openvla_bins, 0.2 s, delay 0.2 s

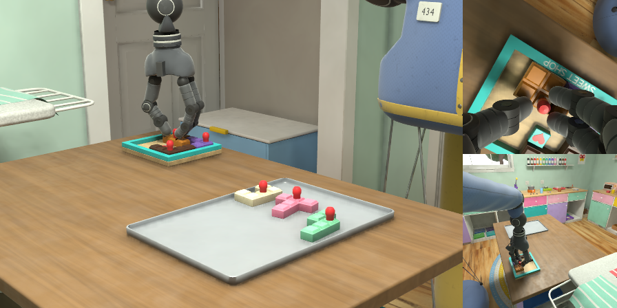R -127 -59 1531, 5 96 28, 94 5 -34, 16, tips 0 -19 177, 15 19 178, -15 19 178. Camera 408, -1 -96 -27

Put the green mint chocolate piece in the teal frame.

130 116 123 128 128 128 29 128 128 128 128 128 128 128 128 128
